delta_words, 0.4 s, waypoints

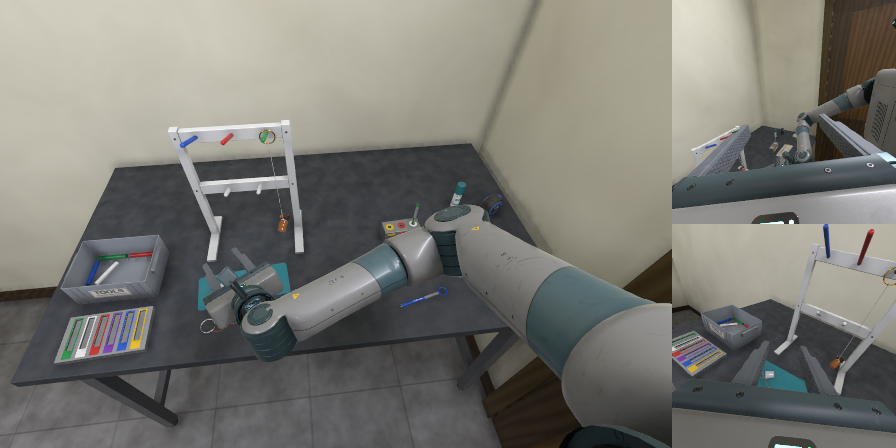R -240 595 411, -54 38 75, 80 -5 60, 55. L -351 205 162, 84 7 54, 55 -11 -83, 128. Camera 1598, 0 75 66, 100 0 0

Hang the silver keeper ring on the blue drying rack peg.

R left 48 down 142 near 69 tipnear 9 ccw 18 tipright 5 L right 0 tipaway 0
